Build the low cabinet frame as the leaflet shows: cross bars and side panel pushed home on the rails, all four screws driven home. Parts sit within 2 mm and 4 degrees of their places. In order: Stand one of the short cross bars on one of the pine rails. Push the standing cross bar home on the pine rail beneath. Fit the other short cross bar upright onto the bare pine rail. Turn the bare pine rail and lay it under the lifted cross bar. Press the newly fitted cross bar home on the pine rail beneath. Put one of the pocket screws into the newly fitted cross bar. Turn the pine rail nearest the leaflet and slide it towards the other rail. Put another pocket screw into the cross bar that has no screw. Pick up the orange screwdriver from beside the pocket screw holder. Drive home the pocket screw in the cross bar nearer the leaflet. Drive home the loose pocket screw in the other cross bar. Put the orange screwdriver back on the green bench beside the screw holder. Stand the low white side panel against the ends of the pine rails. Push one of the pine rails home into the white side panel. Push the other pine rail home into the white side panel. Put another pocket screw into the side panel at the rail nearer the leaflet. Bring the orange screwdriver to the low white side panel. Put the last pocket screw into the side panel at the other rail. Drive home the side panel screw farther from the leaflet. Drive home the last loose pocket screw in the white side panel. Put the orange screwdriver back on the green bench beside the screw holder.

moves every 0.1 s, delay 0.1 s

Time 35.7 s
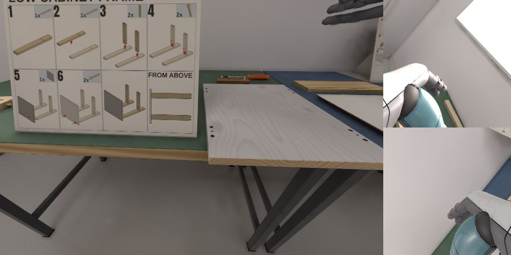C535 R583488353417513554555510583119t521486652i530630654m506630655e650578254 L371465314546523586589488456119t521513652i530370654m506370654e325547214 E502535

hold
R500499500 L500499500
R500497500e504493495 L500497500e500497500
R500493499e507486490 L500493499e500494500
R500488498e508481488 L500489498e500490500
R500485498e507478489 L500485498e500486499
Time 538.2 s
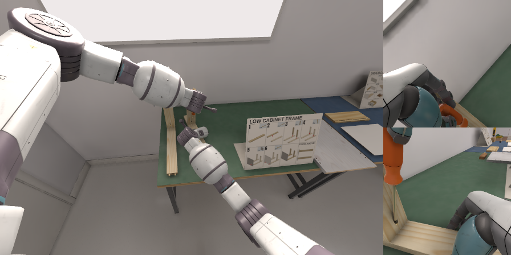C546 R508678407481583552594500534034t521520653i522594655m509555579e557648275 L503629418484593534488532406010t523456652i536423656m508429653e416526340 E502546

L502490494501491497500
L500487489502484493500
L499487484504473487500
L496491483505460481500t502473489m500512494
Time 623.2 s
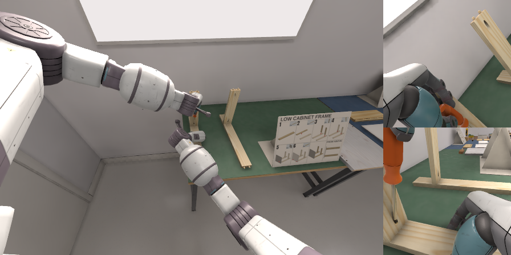C546 R506677400493583555599501512034t522520653i521594654m509556579e547649273 L503629412493593536478533408010t525457652i535422655m508431653e406527337 E502546

L501495497501482495500
L501490495501489497500
L498486490501487494500
L495484485501480489500
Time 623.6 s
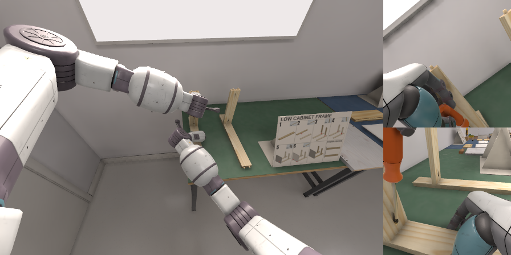C546 R506677400493583555599501512034t521520653i521594654m509556579e546649273 L503627410492593535506535407010t522457652i536423655m508429653e410531338 E502546

L492489484500467483500t498477491m500510495
L491494486499455477500e512524505
L490500491498447474500
L490501496496445474500
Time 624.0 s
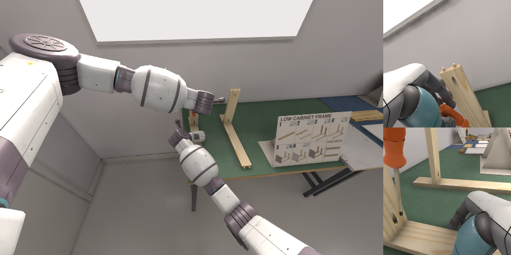C546 R506677400493583555599501512034t521520653i521594654m509556579e547649273 L501622405500594533550529419010t522457652i536423655m508429653e411536339 E502546

L489503499494446474500e514525504
L490503499493446474500e513511503
L491502500492446475500t499476491e509512502
L493501500491446476500e504521500
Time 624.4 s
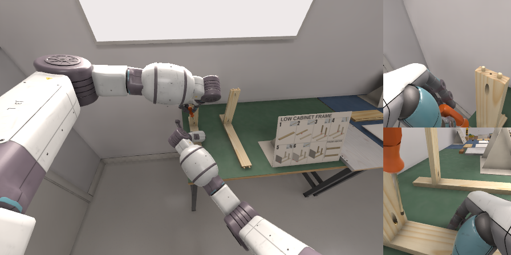C546 R506677400493583555599501512034t521520653i521594654m509556579e547649273 L497622404512594532597496476010t522457652i536423655m508429653e415546340 E502546

L493502501489447476500
L494501502489447477500
L495500503488447477500
L497500502488447478500t500476491i495517494
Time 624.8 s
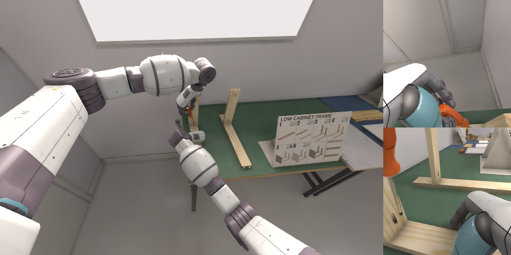C546 R506677400493583555599501512034t521520653i521594654m509556579e547649273 L495622404520593532581466548010t522457652i536423655m508429653e415555339 E502546

L498500502488447479500
L500500502488448480500
L501499503488448481500
L503498503489447482500
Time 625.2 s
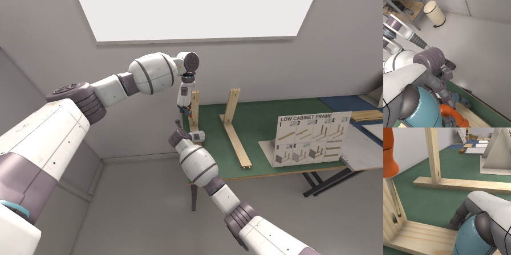C546 R506677400493583555599501512034t521520653i521594654m509556579e547649273 L495622405523592533516463592010t523457652i535423655m508429653e410565337 E502546

L505498502490447483500
L506499501491447483500t501476491
L507499501492447484500
L509498501493446485500
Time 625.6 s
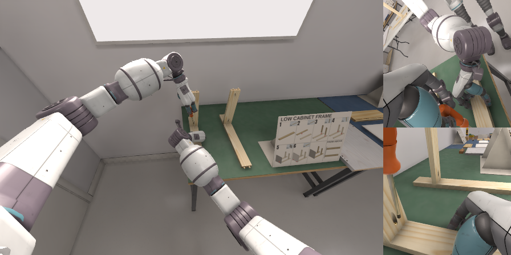C546 R506677400493583555599501512034t521520653i521594654m509556579e547649273 L497621406517592536443480579010t523457652i535423655m508429653e400575330 E502546

L510498500495449486500
L510498500497454488500
L511500500498458490500e486520483
L513501503499462492500e498523488
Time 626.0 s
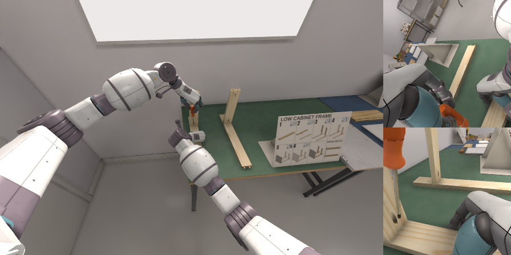C546 R506677400493583555599501512034t521520653i521594654m509556579e547649273 L500621406506593537403497523010t524457652i535423655m508429653e388581323 E502546

L513506506500470495500
L508508510501483497500
L502510510
L498507507
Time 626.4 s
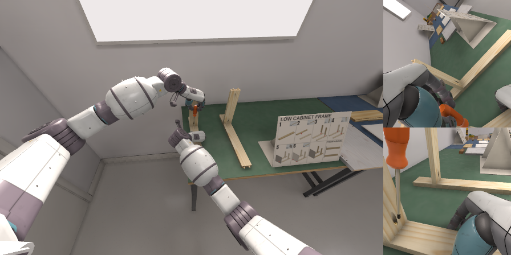C546 R506677400493583555599501512034t521520653i521594654m509556579e546649273 L504623409497593536402504482010t524457652i535423655m508429653e389587320 E502546

L499502503
Lt501476491i495518493
hold
hold
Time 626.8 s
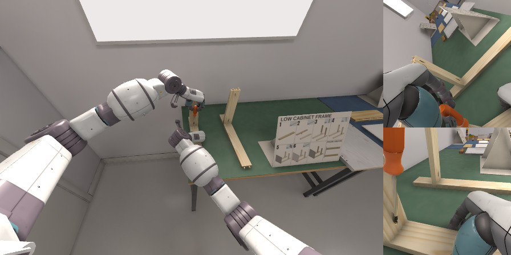C546 R506677400493583555599501512034t521520653i521594654m509556579e547649273 L504624410498593537402505482010t524457652i535423655m508430653e390588320 E502546

L500503502
L500506505501499499500
L500508506
L500507505
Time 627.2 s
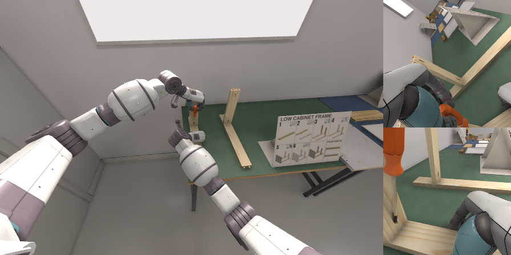C546 R506677400493583555599501512034t521520653i521594654m509556579e547649273 L504626411498593537402505481010t525457652i534422655m508430653e390589320 E502546

L500505503
L500505501
L500505501500504501500
L500505501499509503500
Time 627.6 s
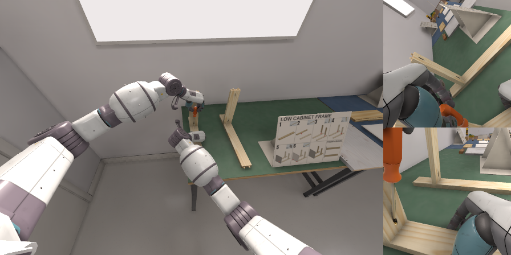C546 R506677400493583555599501512034t521520653i521594654m509556579e547649273 L504628413498593538402506481010t525457652i534422655m508430653e391590320 E502546

L500505502499515506500
L500505503499522508500
L500505503498529511500
L500505504498536513500
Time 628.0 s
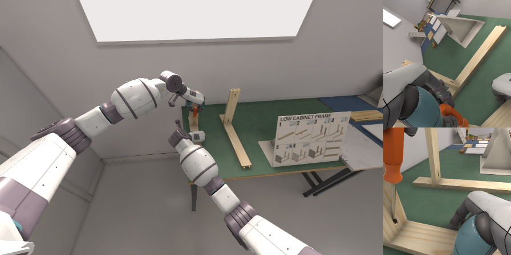C546 R506678401493583555599501512034t521520653i521594654m509556579e547649274 L504628413499593538400499500010t526457652i534422655m508431652e394587323 E502546

L502506503497539514500
L502506503497540515500
L502506503497540515500
L502506504498541515500
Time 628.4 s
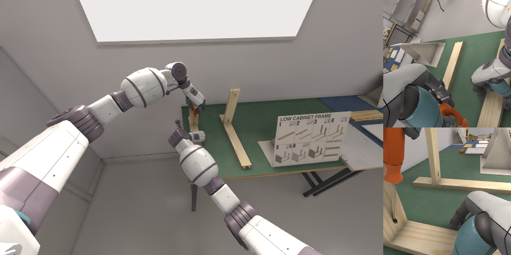C546 R506678401493583555599501512034t521520653i521594654m509556579e547649274 L505628413501594535414483549010t526456652i534421655m508431652e406580332 E502546

L502506503498540515500
L501506503498540516500t497477492i496521493
L501506503498540516500
L502507502497540516500
